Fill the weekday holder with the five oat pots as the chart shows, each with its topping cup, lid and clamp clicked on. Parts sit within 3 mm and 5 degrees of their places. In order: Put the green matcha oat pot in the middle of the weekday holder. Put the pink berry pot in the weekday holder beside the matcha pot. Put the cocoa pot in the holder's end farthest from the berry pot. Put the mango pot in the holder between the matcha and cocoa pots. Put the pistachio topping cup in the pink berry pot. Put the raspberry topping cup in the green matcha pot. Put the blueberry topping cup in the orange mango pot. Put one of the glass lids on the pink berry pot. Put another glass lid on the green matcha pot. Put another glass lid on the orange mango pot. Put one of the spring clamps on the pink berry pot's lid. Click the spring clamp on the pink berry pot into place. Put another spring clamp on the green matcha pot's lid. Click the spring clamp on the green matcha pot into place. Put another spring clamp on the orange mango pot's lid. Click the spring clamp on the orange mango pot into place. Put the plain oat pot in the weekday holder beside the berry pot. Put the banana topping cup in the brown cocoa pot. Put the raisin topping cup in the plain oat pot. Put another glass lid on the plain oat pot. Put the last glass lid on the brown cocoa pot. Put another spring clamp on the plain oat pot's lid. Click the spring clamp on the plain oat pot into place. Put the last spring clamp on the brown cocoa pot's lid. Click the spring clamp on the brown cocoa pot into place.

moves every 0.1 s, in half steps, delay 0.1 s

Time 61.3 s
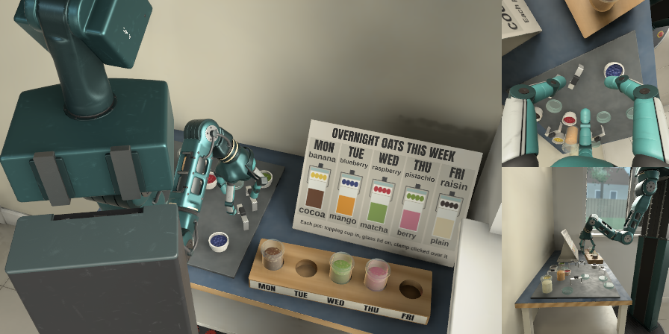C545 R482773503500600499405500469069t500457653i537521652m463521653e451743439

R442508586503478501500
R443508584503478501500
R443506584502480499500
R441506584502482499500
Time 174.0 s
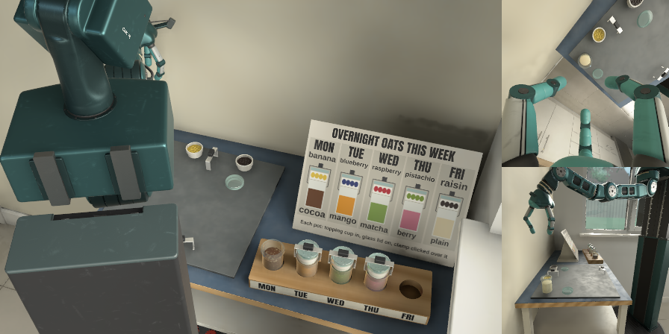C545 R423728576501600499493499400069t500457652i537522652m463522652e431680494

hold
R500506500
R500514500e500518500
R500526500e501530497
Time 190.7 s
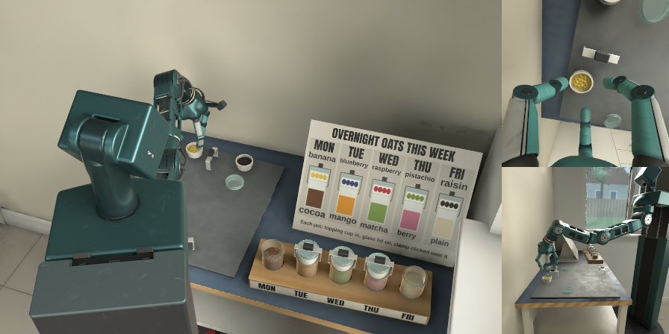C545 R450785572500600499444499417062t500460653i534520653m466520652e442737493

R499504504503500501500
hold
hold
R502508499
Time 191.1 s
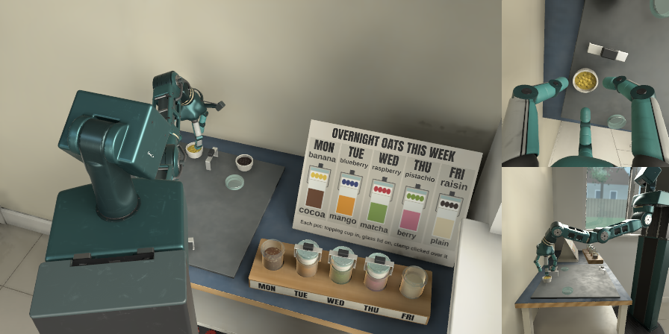C545 R450786573499600500444500417062t500460653i534520653m466520652e442738493

R504520499
R504536501499500498500
R503546501t500504499i497498499m502499500
R500538500t500506499i495497499m504498500
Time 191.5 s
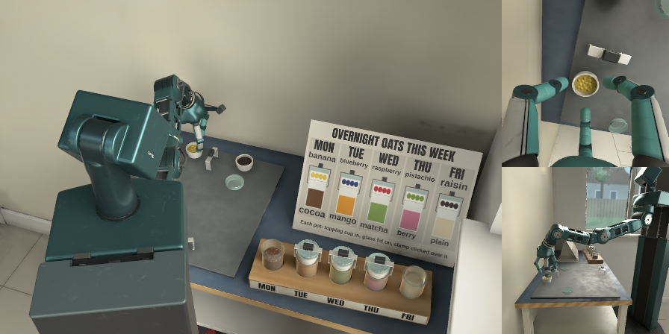C545 R450792573500600500444500417062t500461653i534520653m466520652e442738493

R500526500
R500512500t500504500i496498500m504498500
Rt500504500i496498500m504498500
Rm504498500
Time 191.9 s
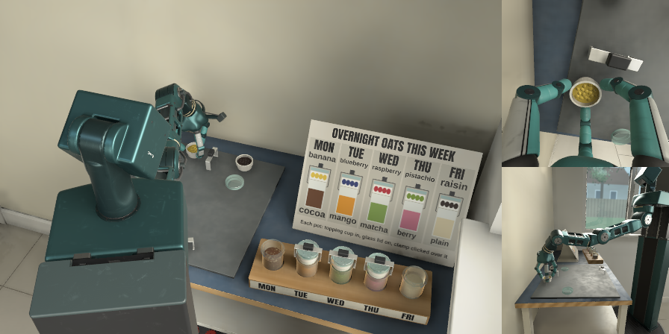C545 R450797573500600500444500417051t500467652i529517652m470517652e442739492

R500500500t500501500m502499500
Rt500504499i494496498m506497498
Rt500508497i490494496m510494496
Ri489494496
R500492500e500494500
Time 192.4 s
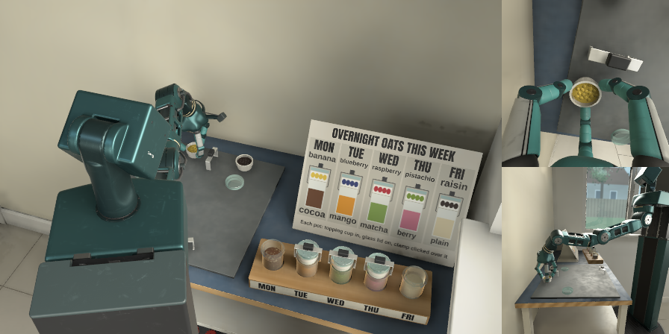C545 R450797573500600500444500417047t500468652i528516652m472516652e442739492

R500480500e500480500
R500466500e500466500
R500454500e500458500
R500446500e500458500
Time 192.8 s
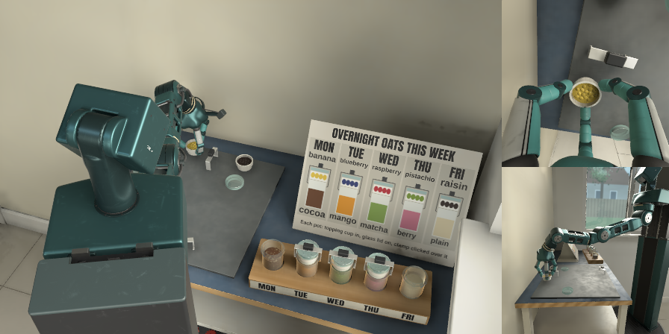C545 R450791573500600500444500417047t500468652i528516652m472516652e442733492

R500450500e500460500
R500458500e500462500
R500464500e500462500
R500462500e500462500
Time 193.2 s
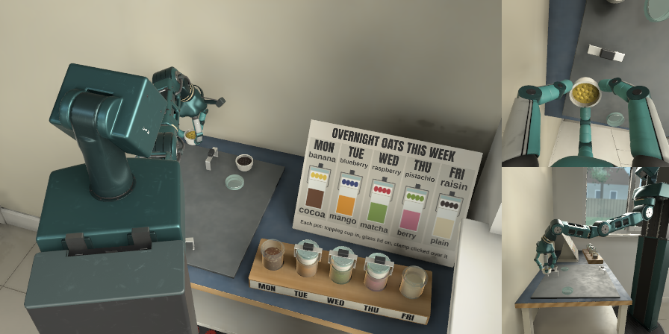C545 R450781573500600500444500417047t500468652i528516652m472516652e442725492

R500462500e500462500
R500464500e500464500
R500468500e500466500
R500466500e500466500
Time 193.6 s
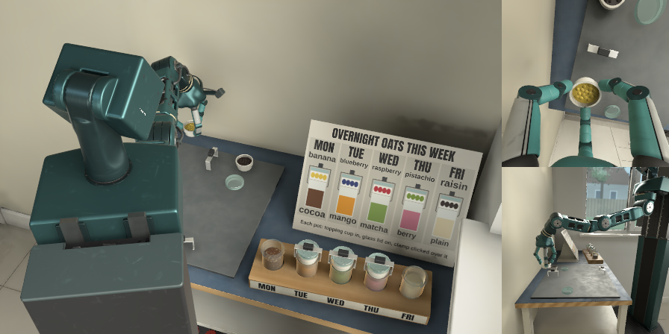C545 R450773573500600500444500417047t500468652i528516652m472516652e442717492

R500464500e499466498
R500464500e499466498
R499468498e500466500
R499466498e500464500
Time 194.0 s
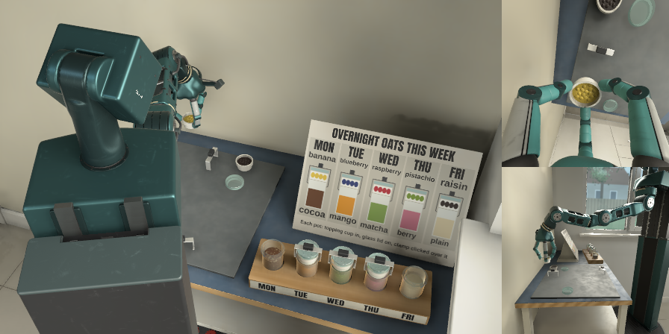C545 R450766573500600500444500417047t500468652i528516652m472516652e442709492

R500470500e500462500
R500480500e500468500
hold
hold
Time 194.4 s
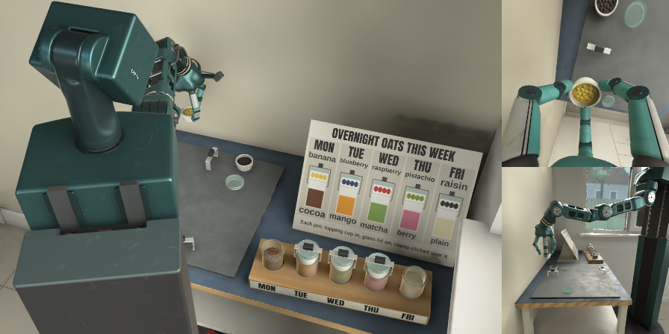C545 R450761573500600500444500417047t500468652i528516652m472516652e442703492

hold
hold
hold
R507498489
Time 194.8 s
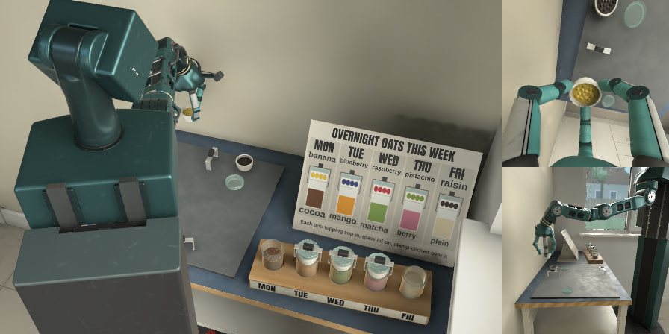C545 R450761573500600500444500417047t500468652i528516652m472516652e442703492

R515498474500502500500
R526504451500506500500
R535506434500508500500
R545508418500510500500
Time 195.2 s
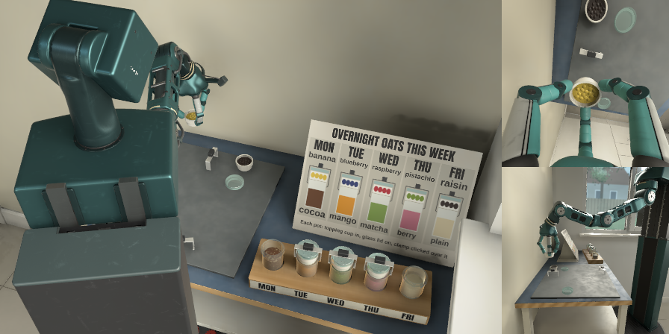C545 R455761564500600501441501419047t500468652i528516652m472516652e445720485

R550508408498512501500i491493496
R552510403498516501500i491493496
R550512403498520501500i491493497
R552512403497522499500i491493497
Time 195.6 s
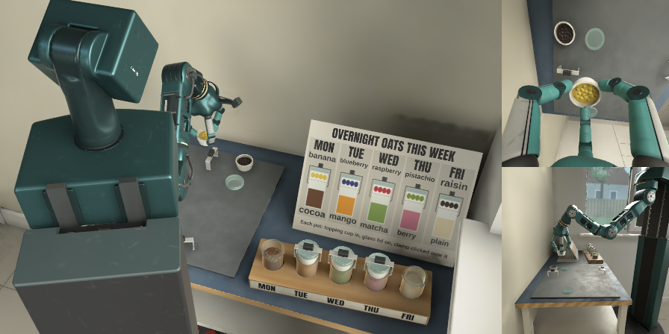C545 R466763544500600501432501427047t500468652i528516652m472516652e449737472

R552512403497522499500i491493497
R552512403496522501500i491493497
R552512403496524501500i491493497
R553510405497526499500i491493497
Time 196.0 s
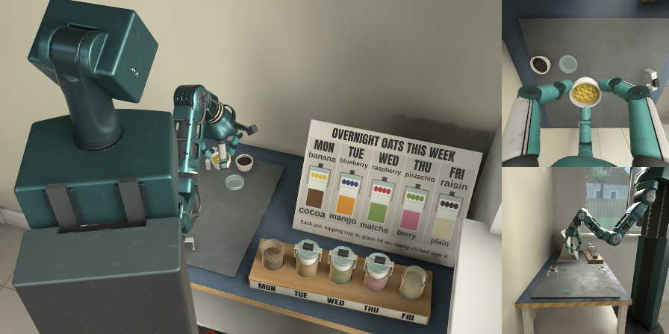C545 R477766523500600501421500439047t500468652i528516652m472516652e453747459

R552510403497526499500i491493497
R552512403498524501500i491493497
R553512405498524501500i491493496
R553512405497522499500i491493496
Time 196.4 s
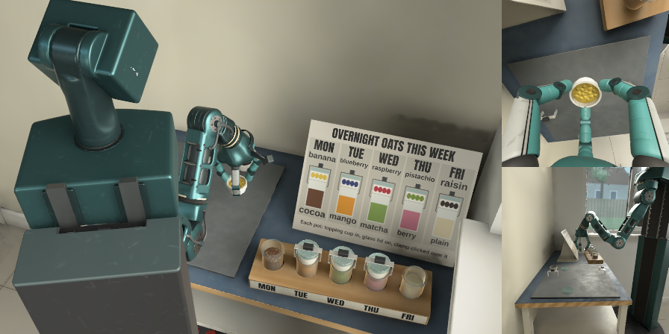C545 R488768502500600501411500455047t500468652i528516652m472516652e456753446

R553510405497520499500i491493497
R552510403498520501500i491493497
R552510403498518501500i491493497
R550510408499514498500i491493497
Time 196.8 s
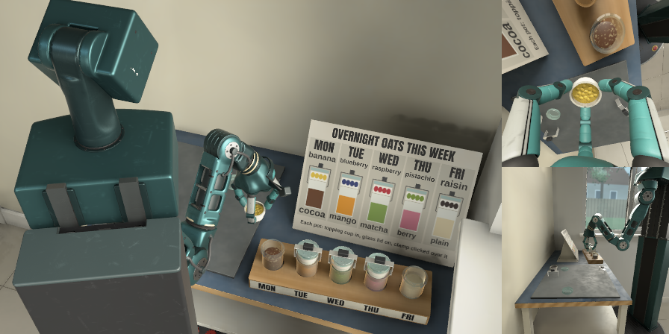C545 R500770481500600500405500468047t500468652i528516652m472516652e458758434

R546510415499510498500i491492497
R535510434i491492497
R522508457498504501500i491492497
R512504479i491492496
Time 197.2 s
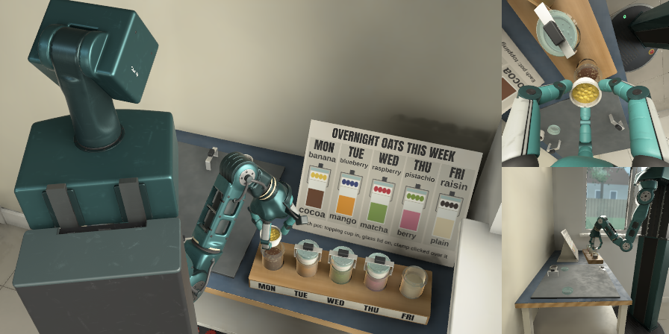C545 R507772466500600500404500473047t500468652i528516652m472516652e458760426

Ri491492496
R500500500499500498500i491492496
Ri491492497m508494497
Ri491492497m508494497
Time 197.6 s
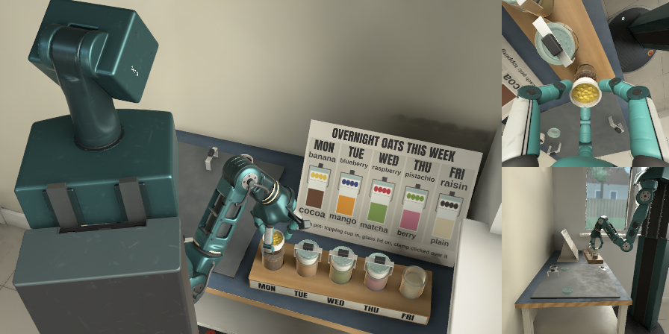C545 R508773466500600500404500473047t500468652i528516652m472516652e458760425

R498502501i491492497m508494497
R497506499i491492496m508494497
R497508499i491492496m508494497
R500510500i491492496m508494497
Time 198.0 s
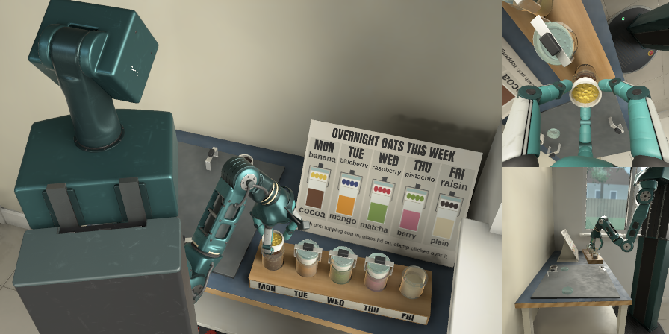C545 R507774465500600500404500474047t500468652i528516652m472516652e457760425

R500510500i491492497m508494497
R500510500i491492497m508494497
R500510500i492492497m508494497
R500512500i491492496m508494497
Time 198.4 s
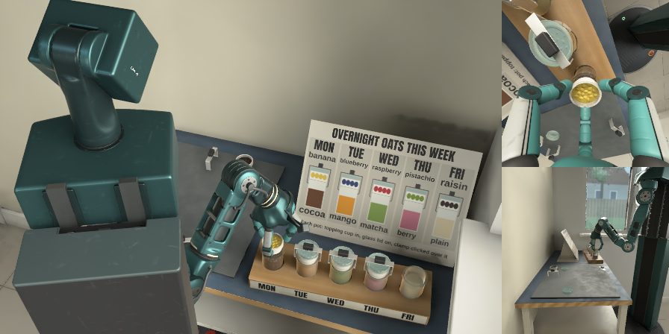C545 R507776465500600500404500474047t500468652i528516652m472516652e456760423

R500512500i491492496m508494497
R500510500i491492496m508494497
R500510500i492492496m508494497
R500510500i492492497m508494498
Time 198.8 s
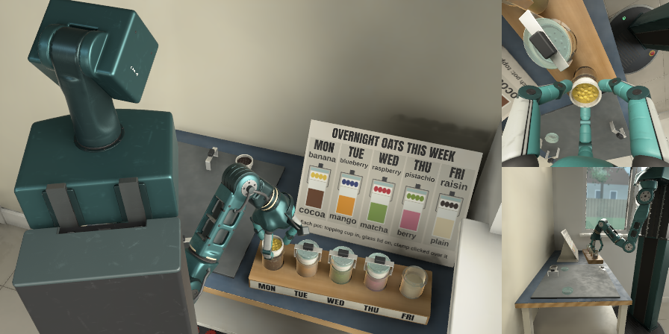C545 R507778465500600500404500474047t500468652i528516652m472516652e455761422

R500506500i492492497m508494498
R500502500i492492497m508494497
Ri491492497m508494497
Ri491492497m508494497
Ri492493497m507494497
Rt500503499i496497499m503497499
R500500500t500499500i501500500m500500501
Rt500499500m499500500
R500498500t500498500i501501500m499501500
R499490503t500498500i502501500m498501500
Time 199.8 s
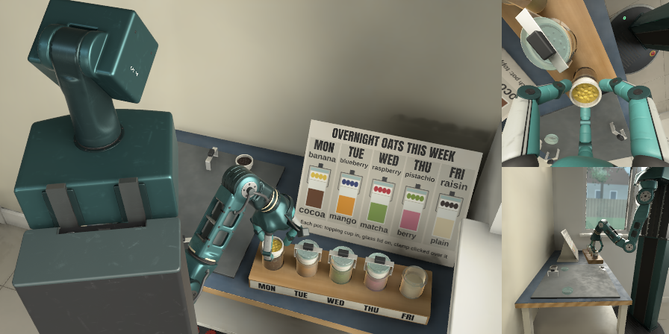C545 R507779465500600500404500474050t500467652i529517652m471517652e454761422

R497478509t500497500i503502500m497502500
R492470534500496500500
R488468565500490500500t500499500i501500500m499501500
R483478590500486500500t500497500i502501500m498501500
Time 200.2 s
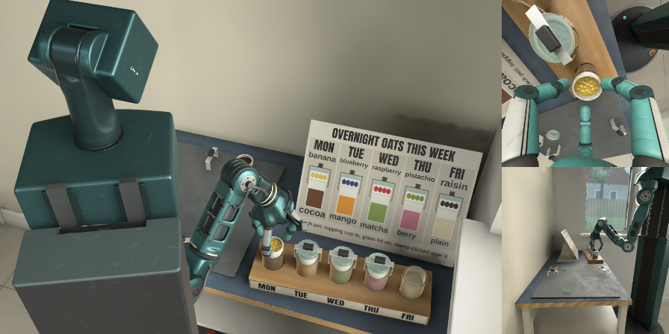C545 R506774470501600500404501472056t500464652i532518652m468518652e458759428

R479492604501482497500i502501500m498501500
R476504607501478497500i502501500
R476510607501474497500
R478514606504472499500i501501500
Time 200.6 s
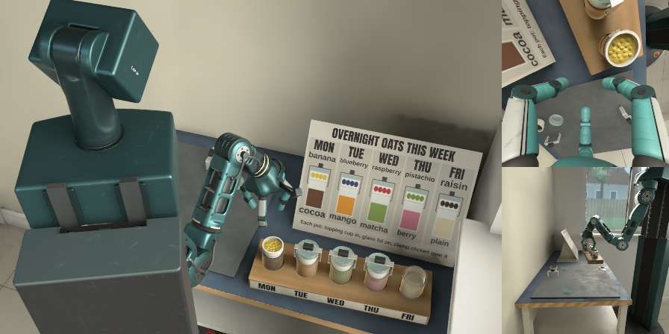C545 R502773492502600500409502458061t500461652i533519652m466519652e460755440

R478518606504470499500
R478520606503470497500
R478522606503470497500
R479522604504470499500
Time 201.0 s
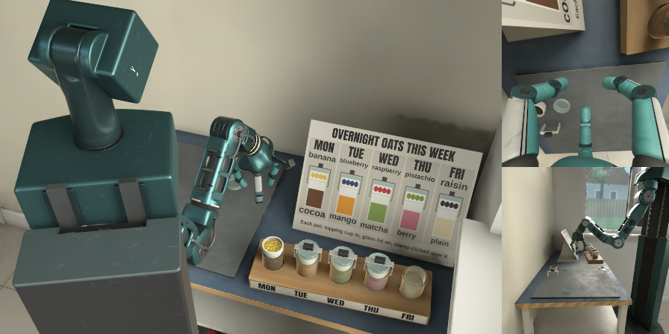C545 R497777515503600501421503439062t500461652i534520652m466520652e460750451

R479522604506470498500
R479522604506474498500
R478522606504476499500
R479522602504480499500
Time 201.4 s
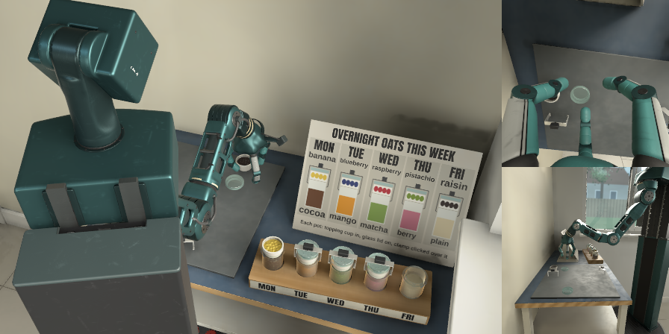C545 R492782538504600503435505424062t500461652i534520652m466520652e460742464

R483522594504484499500
R486518574504488499500
R491510549
R495506525504498501500
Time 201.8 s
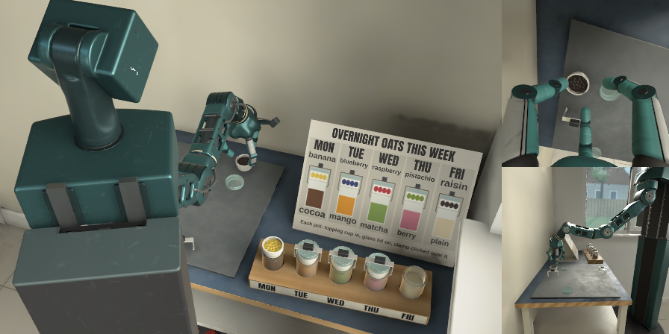C545 R489786556504600504444506418062t500461652i534520652m466520652e460730476

hold
hold
hold
R503510501
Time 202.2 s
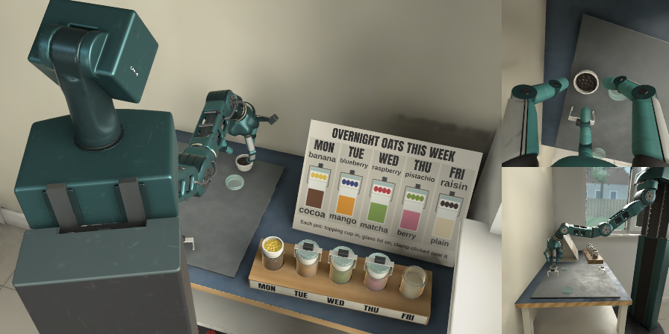C545 R488786558504600506444507417062t500461652i534520652m466520652e460730476

R501520502
R501536502
R501546502t500502500i498499500m502499500
R500540500t500507500i493496500m504498500
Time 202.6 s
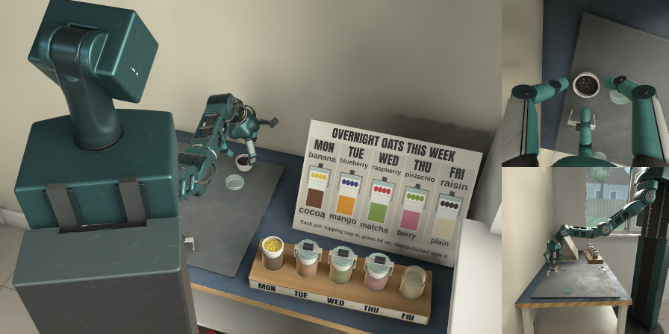C545 R488792558504600506444507417062t500461652i534520652m466520652e461729477

R500526500t500504500i496498500
R500514500t500504500i496498500m504498500
Rt500504500i496498500m504498500
Rt500499500i499500500m501500500
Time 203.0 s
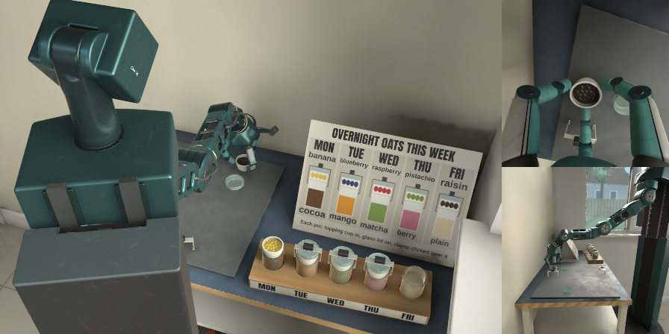C545 R489797558504600506444507418050t500467652i529517652m471517652e461728478

Rt500502500i496498499m504498499
Rt500505498i492495497m509495497
Rt500508498i489494496m511494496
R499498498
R501486496
R503474489500502500500
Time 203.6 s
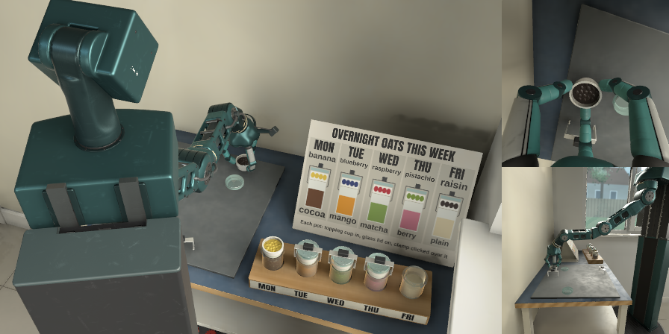C545 R488797558504600506444507417047t500468652i528516652m472516652e461729477

R508460468500506500500
R510452442499512498500
R514456420500518500500
R519464405498522501500
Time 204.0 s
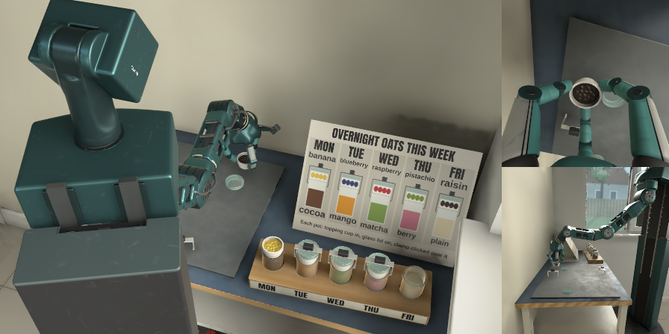C545 R490788550505600506439508421047t500468652i528516652m472516652e459740466

R526470399498526501500
R532476399498530501500
R537480401498532501500
R542480404498534501500
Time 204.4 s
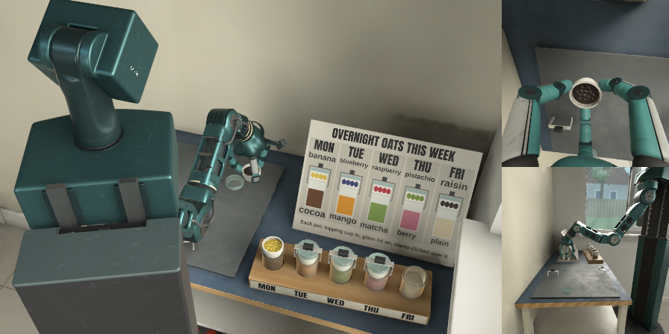C545 R496782528506600506424508435047t500468652i528516652m472516652e459749453

R550478408498536501500
R553478411498538501500
R557480416496538501500
R560480421497538499500
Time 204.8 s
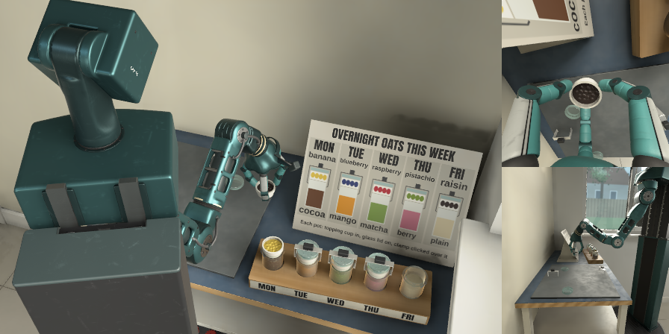C545 R506777508506600504410507457047t500468652i528516652m472516652e462753446

R564480426497538499500
R566480432498538501500
R568480438498538501500
R570482439498536501500
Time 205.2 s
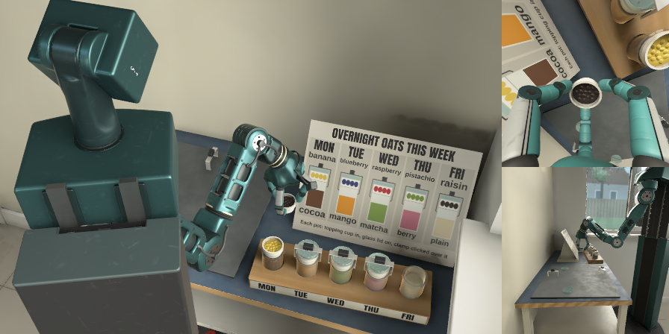C545 R520773493507600502402507484047t500468652i528516652m472516652e468752444

R574482442497536499500
R575480446499536498500
R577480447499538498500
R579478445500538500500
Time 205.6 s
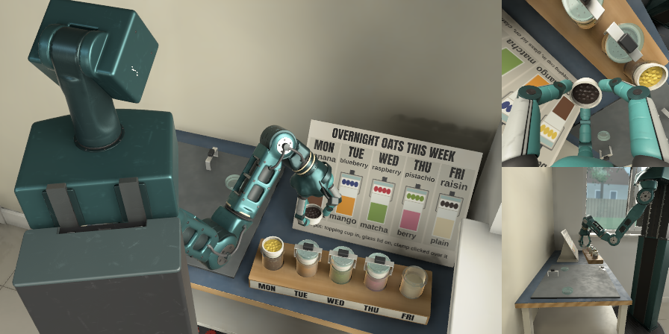C545 R536769481507600500401507511047t500468652i528516652m472516652e477748444

R583478445500536500500
R585480445497536499500
R586482442497536499500
R586482442499534498500
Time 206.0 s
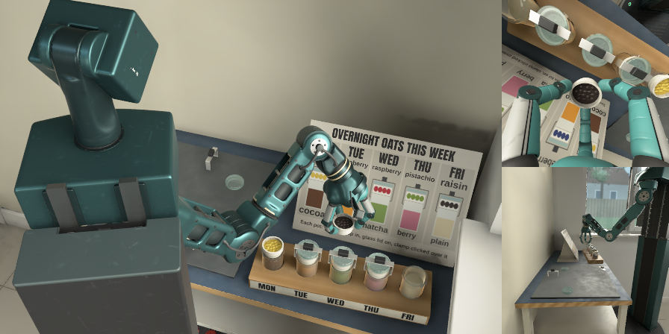C545 R554765468506600497408507538047t500468652i528516652m472516652e490741443

R586486440499532498500
R588492440500532500500
R588500442500530500500
R586510442499526498500
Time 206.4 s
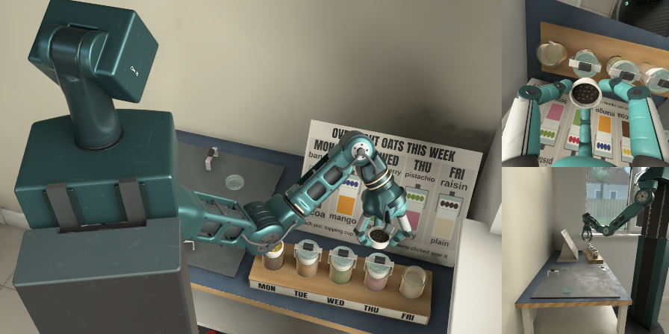C545 R573763455504600496420506559047t500468652i528516652m472516652e504731440

R574528450499520498500
R558544460501514497500
R536546475
R516536491499502498500
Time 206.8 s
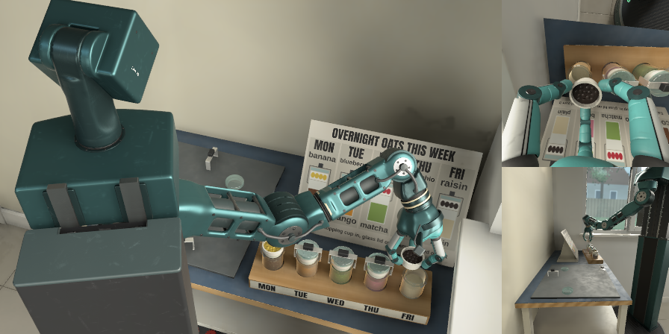C545 R588770445504600495429506570047t500468652i528516652m472516652e512722437

R504520501
R499508503
hold
hold
